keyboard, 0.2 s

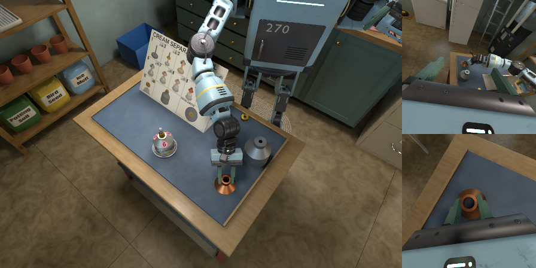R 93 848 363, 2 82 -57, -100 0 -4, 36. L 488 382 558, -77 39 -50, -59 -13 80, 110. Base. Camera 903, 0 83 56, 100 0 0

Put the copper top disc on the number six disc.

R> a3 r17 w1 x35
